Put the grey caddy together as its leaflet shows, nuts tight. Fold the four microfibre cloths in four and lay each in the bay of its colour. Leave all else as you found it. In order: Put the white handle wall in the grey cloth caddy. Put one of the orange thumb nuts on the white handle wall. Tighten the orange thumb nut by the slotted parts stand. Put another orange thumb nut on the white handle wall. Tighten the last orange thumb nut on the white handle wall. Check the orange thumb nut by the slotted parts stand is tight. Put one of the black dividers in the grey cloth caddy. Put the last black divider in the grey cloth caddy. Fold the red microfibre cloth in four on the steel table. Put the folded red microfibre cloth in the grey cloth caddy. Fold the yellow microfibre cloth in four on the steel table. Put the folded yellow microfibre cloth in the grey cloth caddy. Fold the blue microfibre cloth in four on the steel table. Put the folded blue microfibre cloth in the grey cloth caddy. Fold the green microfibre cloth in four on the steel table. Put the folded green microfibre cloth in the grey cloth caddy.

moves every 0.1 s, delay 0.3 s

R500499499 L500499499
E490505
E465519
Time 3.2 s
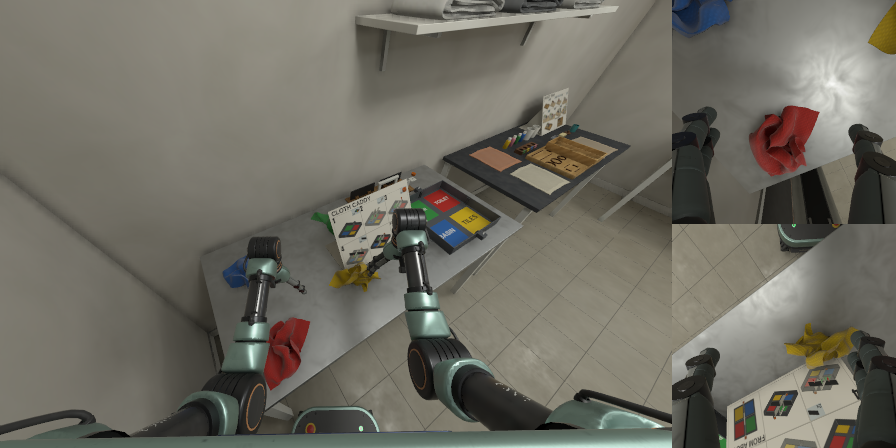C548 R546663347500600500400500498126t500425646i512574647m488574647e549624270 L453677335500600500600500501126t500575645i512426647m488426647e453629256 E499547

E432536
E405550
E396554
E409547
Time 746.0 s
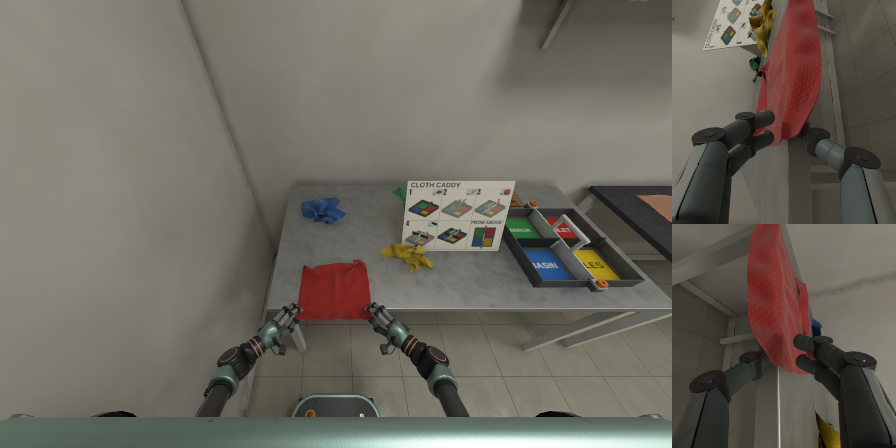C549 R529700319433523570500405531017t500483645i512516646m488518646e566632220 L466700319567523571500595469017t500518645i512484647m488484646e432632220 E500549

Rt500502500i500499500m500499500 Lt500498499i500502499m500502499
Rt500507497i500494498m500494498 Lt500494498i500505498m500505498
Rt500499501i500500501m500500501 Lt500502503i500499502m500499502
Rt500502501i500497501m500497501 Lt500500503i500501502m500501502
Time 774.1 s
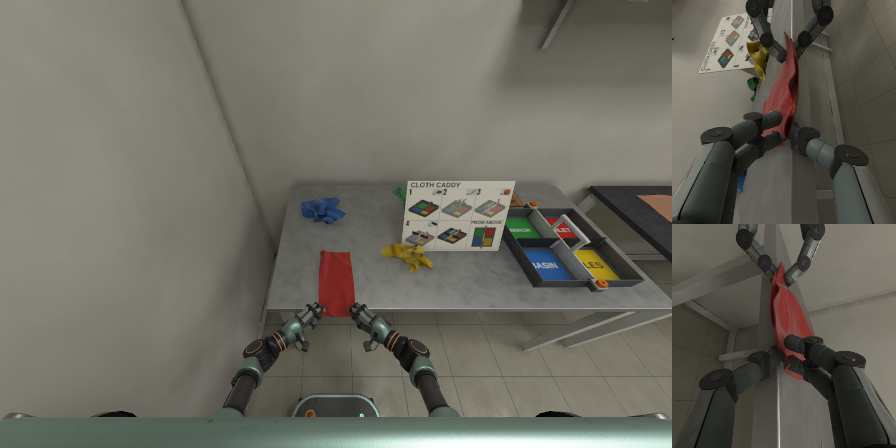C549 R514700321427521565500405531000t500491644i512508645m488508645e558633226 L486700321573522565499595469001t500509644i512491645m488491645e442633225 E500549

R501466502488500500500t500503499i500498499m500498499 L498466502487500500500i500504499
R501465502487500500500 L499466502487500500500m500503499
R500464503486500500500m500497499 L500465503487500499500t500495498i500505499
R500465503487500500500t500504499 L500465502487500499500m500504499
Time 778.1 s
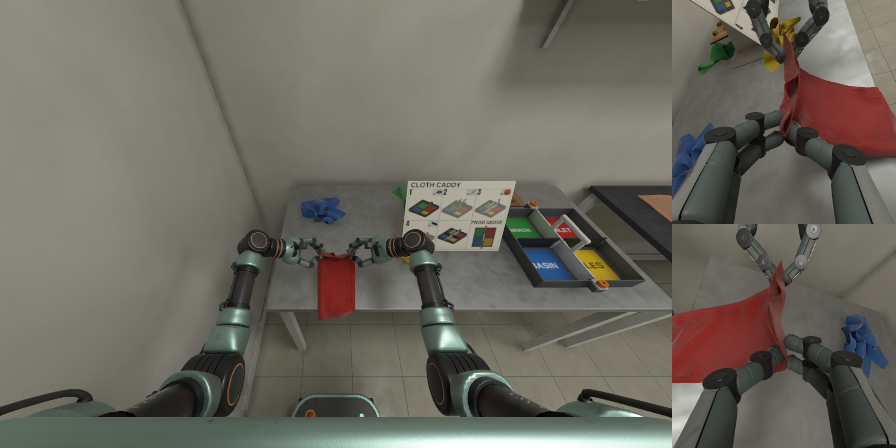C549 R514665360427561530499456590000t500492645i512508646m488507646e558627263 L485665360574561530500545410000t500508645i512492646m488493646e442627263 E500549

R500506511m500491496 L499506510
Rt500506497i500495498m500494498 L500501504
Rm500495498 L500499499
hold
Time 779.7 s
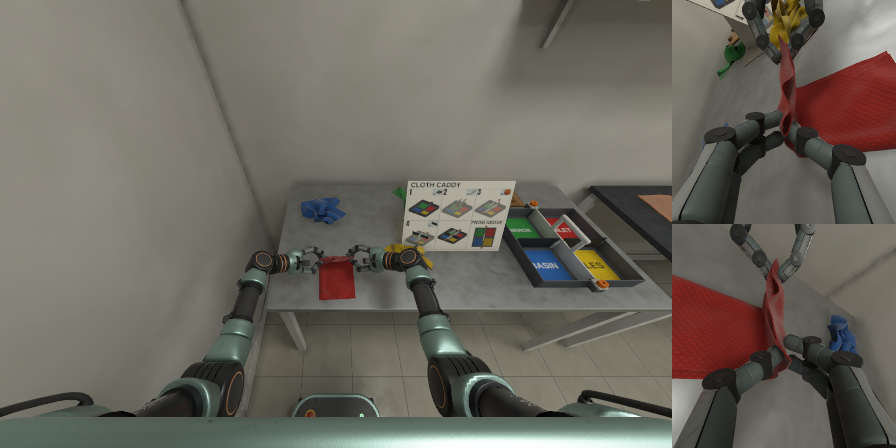C549 R514680360427551545500434575000t500492645i512508646m488507646e558629257 L485680358573551545500566425000t500508645i512492646m488493646e442630254 E500549

R500518475510500500500 L500518475510500500500
R499517476510500500500 L500518475510500500500
R500517474510500500500 L500518474510500500500
R500516474510500500500 L500516475510500500500
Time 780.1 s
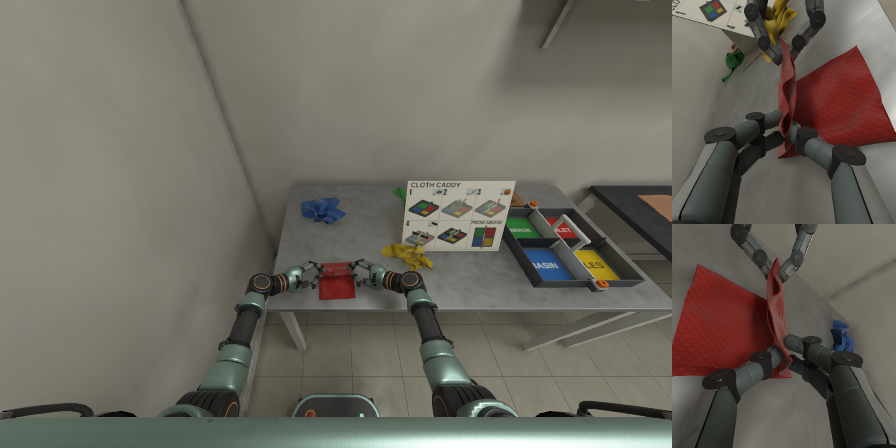C549 R514687350426545551500425566000t500492645i512508646m488507646e558632246 L485687348573545551500575434000t500508645i512492646m488493646e442632243 E500549

R500514478508500500500 L500513478508500500500
R500510484506500500500 L500509484506500500500
R500505491 L500505491504500500500
L500502496
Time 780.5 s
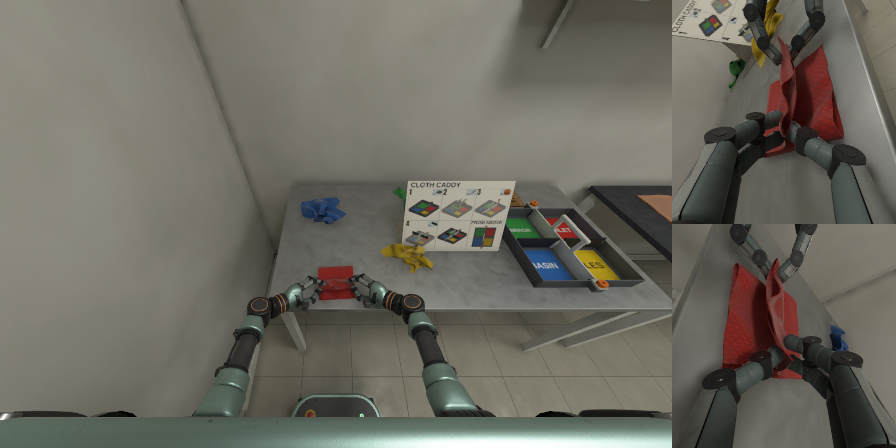C549 R514693341427538556500417556000t500492645i512508646m488507646e558633238 L485693339573538557500583445000t500508644i512492646m488493646e442633236 E500549

hold
Lt500488495i500510496m500508497
R500499499501500500500 Lt500488494m500509496
Li500510496
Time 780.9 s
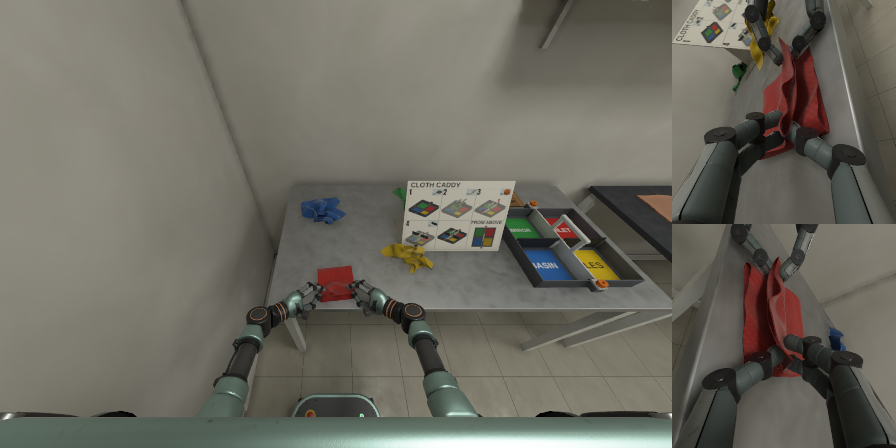C549 R514695339426536557500415553000t500492645i512508646m488507646e558633237 L485695337573536558500585447000t500507644i512493646m488493646e442633234 E500549

L500499498t500487494m500510496
R500499498 L501499496t500487493
R501499497 L501499494i500511495m500511495
R501499496 L502499493t500489494i500509496m500509496
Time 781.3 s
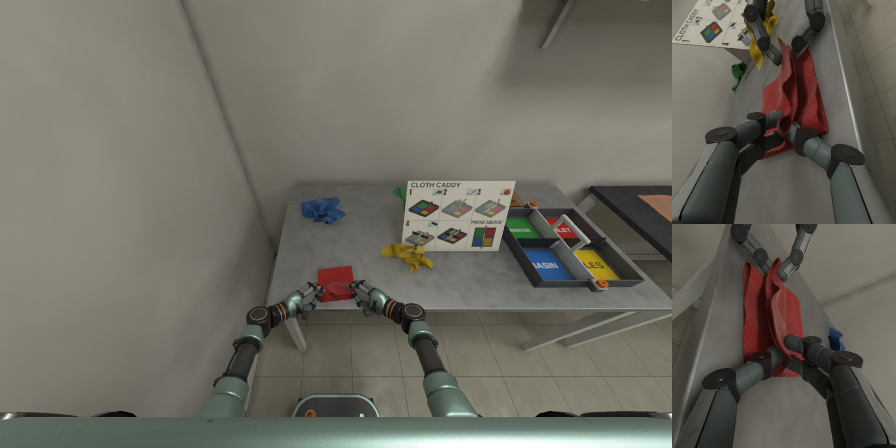C549 R514695339426536557500415553000t500492645i512508646m488507646e558633237 L485695336573536558500585447000t500507644i512493646m488493646e442633234 E500549

L501499494t500493497i500505498m500505498
R501499498 Lt500495498m500504499
L500499499i500504498
hold
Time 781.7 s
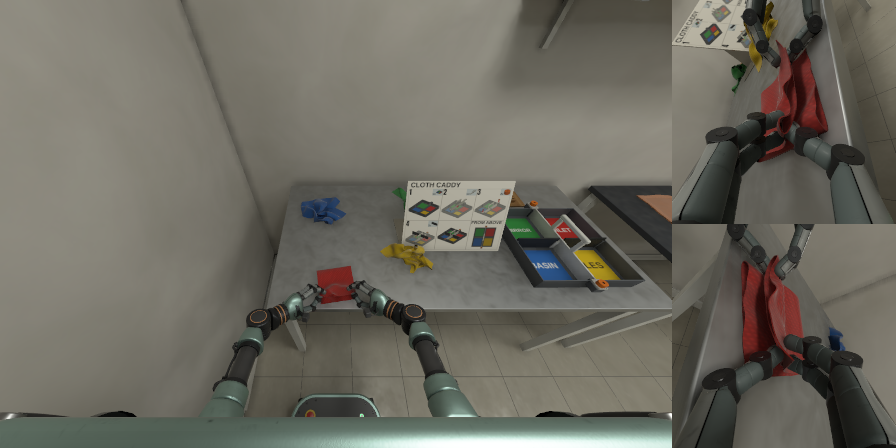C549 R514695338426536557500415553000t500492645i512508646m488507646e558633236 L486695334573536558500585447000t500507645i512493646m488493646e442633232 E500549

Lm500505498
R500499499499500500500t500505498 L500498499499500500500t500495498m500504499
R500498498t500502499i500499499m500499499 Lt500499499i500501499m500501499
R500497498498500500500t500496500i500504500m500504500 L500498498498500500500t500505500i500496500m500495500
R500497498497500500500t500494500i500506500m500506500 L500498498497500500500t500507500i500494500m500494500
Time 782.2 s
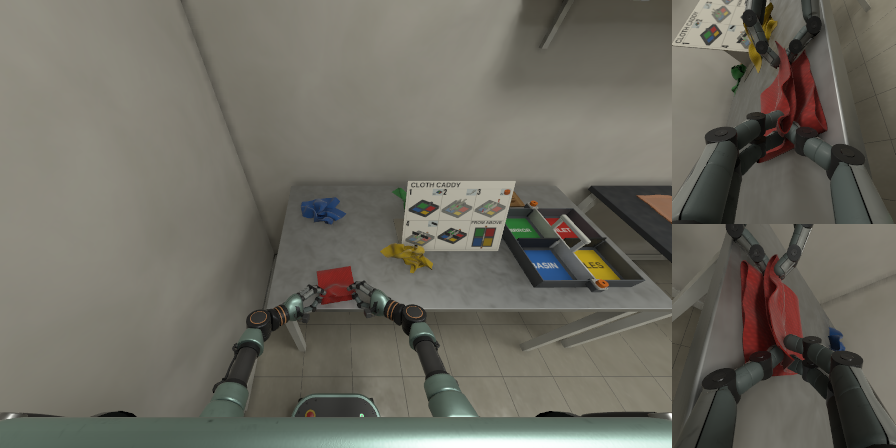C549 R515695338426536557500415553000t500492645i512508646m488507646e558633236 L486695334573536558500585447000t500508645i512493646m488493646e442633232 E500549

R500497499497500500500t500491501i500508500m500508500 L500497498497500500500t500509501i500491501m500491501
R500497499498500500500i500506500 L500497499498500500500i500494501
R500498499498500500500t500497500i500503500 L500497499498500500500t500503500m500496500
Rm500501500 Lt500501500m500499500
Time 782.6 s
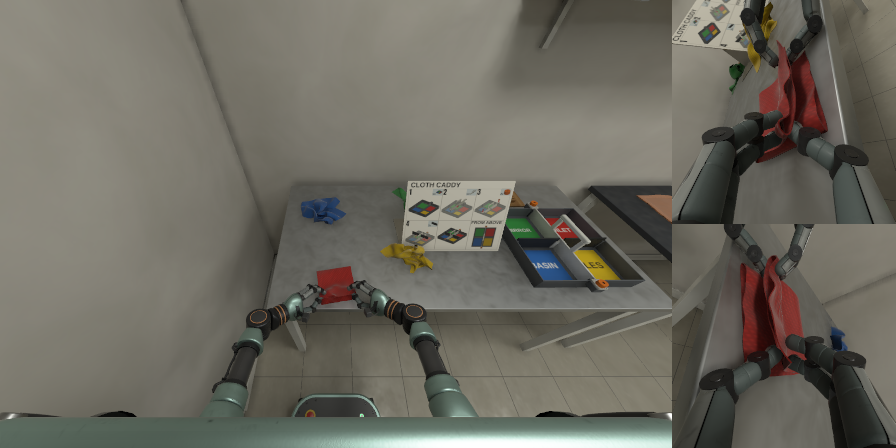C549 R515694337426538556500417556007t500487645i512512646m488511646e558633235 L486694334573538557500583444007t500513645i512489646m488489646e442633231 E500549

R499499499 L500499498
hold
hold
R508498495497500500500t500498500i500502500m500502500 L493498496497500500500t500502500i500498500m500498500
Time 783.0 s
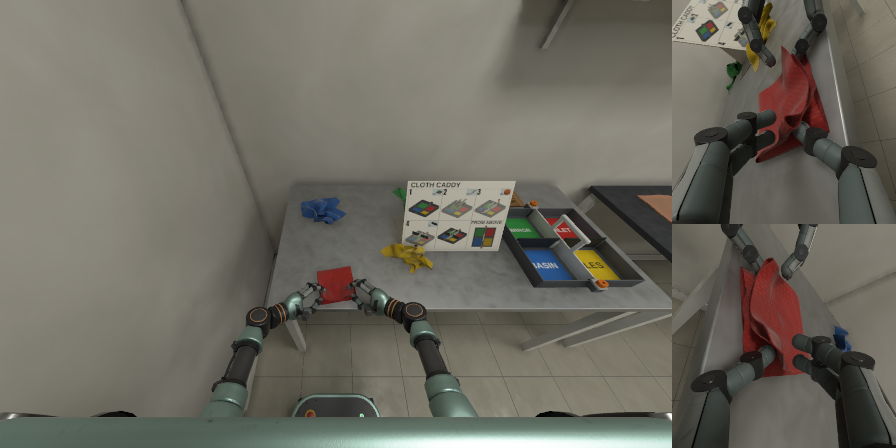C549 R515694337427539555500418558016t500483645i512516646m488516646e558633235 L486694334573539556500582442016t500517645i512484647m488484647e442633231 E500549

R515496492494501500500 L486496493494500500500
R517491491492501499500 L483493491491500500500
R514487493490501499500 L486488493490499501500
R509483496489501499500 L490484496489499501500
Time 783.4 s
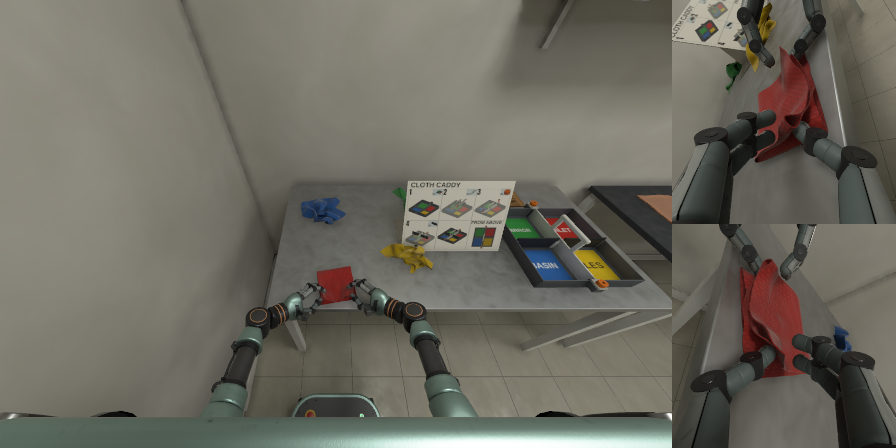C549 R515694337426540555500419559016t500483645i512516646m488516646e559633234 L485694333573540555500581441017t500517645i512484647m488484647e442633230 E500549

R506482498489501499500 L494482498489499501500
R504484499491501499500 L496483500491499501500
R503488500493501499500 L497487500493499501500
R501493500
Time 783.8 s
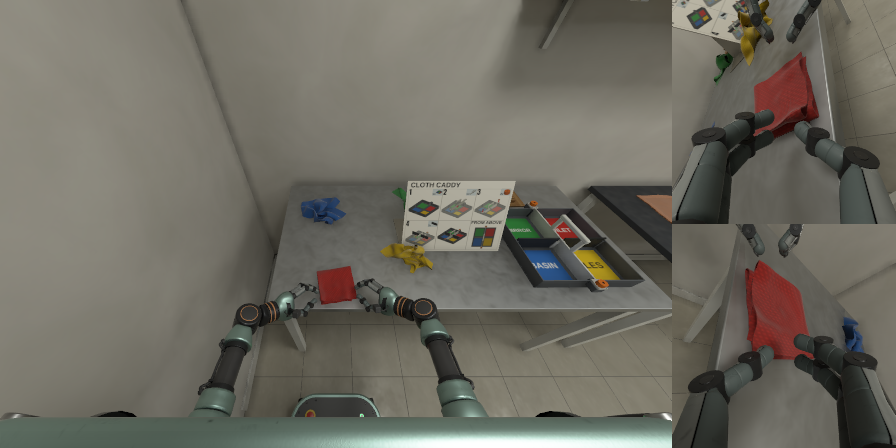C549 R522688334428549549500429571019t500481645i512518646m488518646e563633230 L479689330572549549500571429020t500519645i512482647m488482647e437633227 E500549

L500497499
hold
R500499499
R499499500500500500500t500495500i500505500m500505500 L500499501500500500500t500504500i500496500m500496500
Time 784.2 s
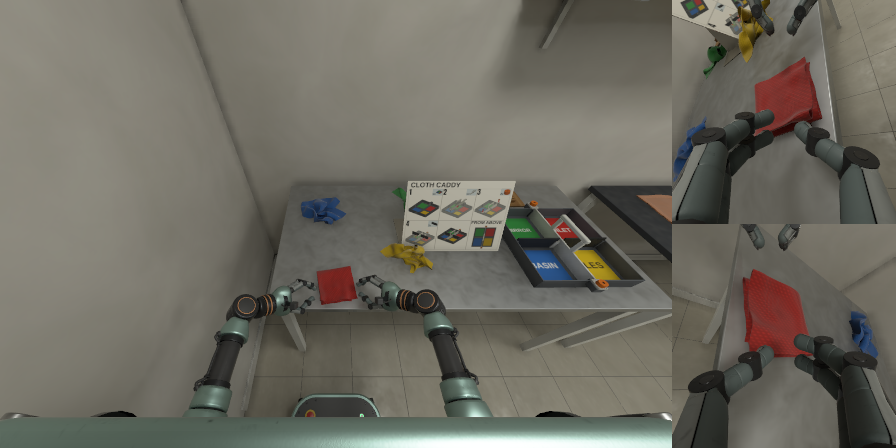C549 R523684334429554546500435576020t500481645i512518646m488518646e564633230 L478685330571554545500564423020t500519645i512482647m488482647e437633227 E500549

R496500505497500499500t500494500i500506500m500506500 L503500507497500499500t500506500i500494500m500494500
R491501512494501499500 L506501516494501498500
R486503520491501499500 L510503525492502497500
R483504523490501499500 L511504529490502496500
R482504525489501498500 L512505530489502496500
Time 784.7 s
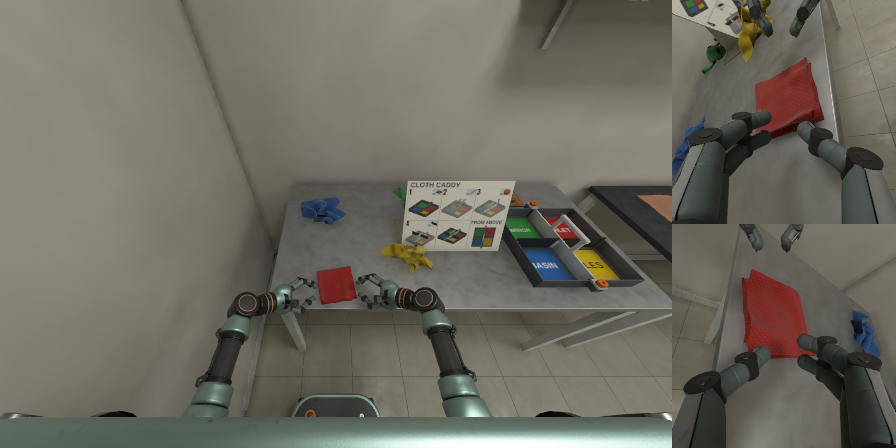C549 R521685337430556544500438579029t500476645i512523646m488523647e562633234 L479685334572555543501561421029t500524645i512478647m488477647e437633232 E500549

R482504524489501498500 L511504530489503496500
R482503524489501498500 L512504531490503496500
R484505522490501498500 L512505530490502497500
R487510517492500499500 L510510523492502498500
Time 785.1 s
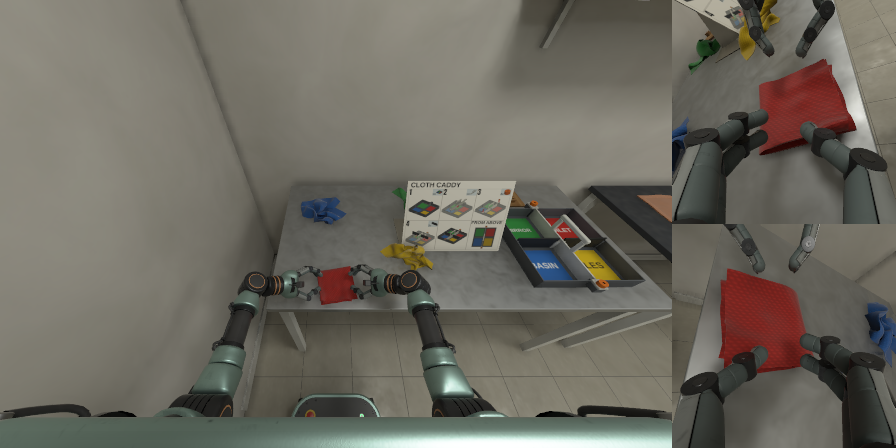C549 R514687346431563536500451587031t500475645i512524646m488524647e555632247 L484687345576556532501549413032t500525645i512476647m488476647e440631250 E500549

R491516512494500499500 L507515517494501498500
R496518505 L503518507
R499515501 L501516501499500500500
R501510498 L500510497
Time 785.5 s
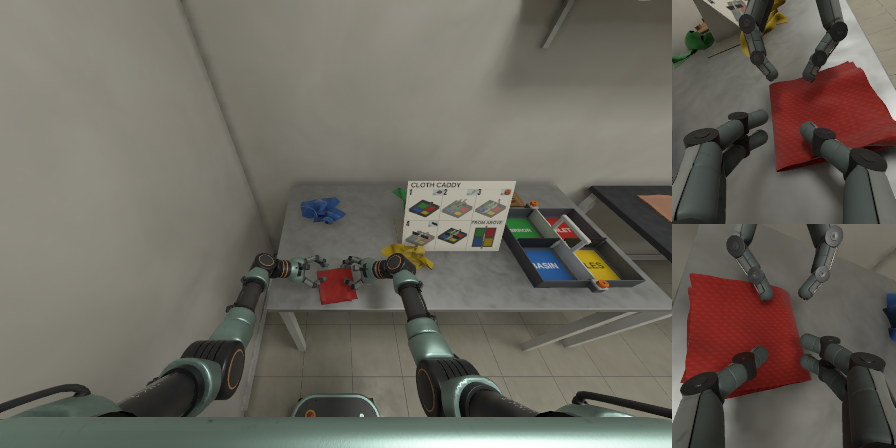C549 R508692353433569528500462593031t500475645i512524646m488524647e552627261 L488692355580555524501538408032t500525645i512476647m488476647e441624270 E500549

hold
hold
Rt500498501
Rt500497501 L500500500
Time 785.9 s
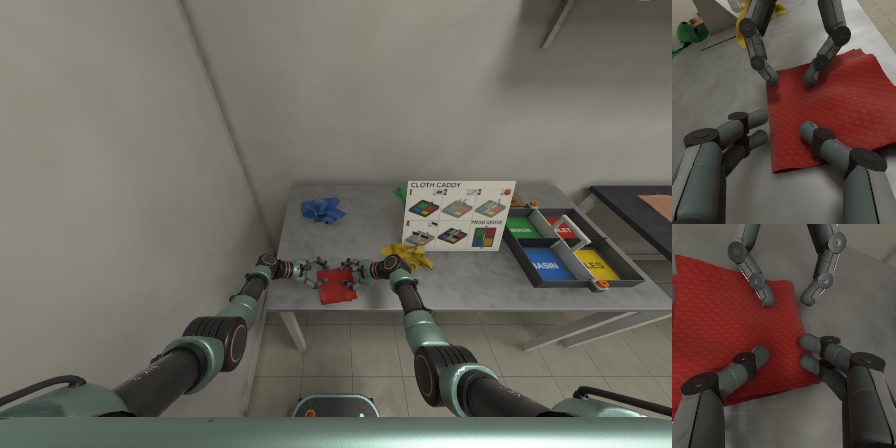C549 R508696354433569528500462593030t500477645i512524646m488524647e552626264 L488696356580555523501538407031t500525645i512476647m488476647e441620276 E500549

hold
hold
R503501497t500496501 L503500498500500501500
R507502494t500496502 L507501498t500501501
